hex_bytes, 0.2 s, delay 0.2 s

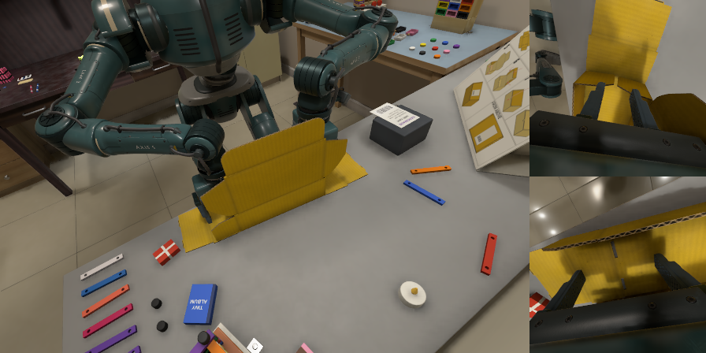R -148 478 365, 0 100 -1, 93 0 37, 109. L 59 423 445, -1 100 1, 39 1 -92, 40. Base. Camera 1198, -10 72 69, 99 14 0

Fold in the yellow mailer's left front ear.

8008008008008008000007F97E8868800800800A36800800800
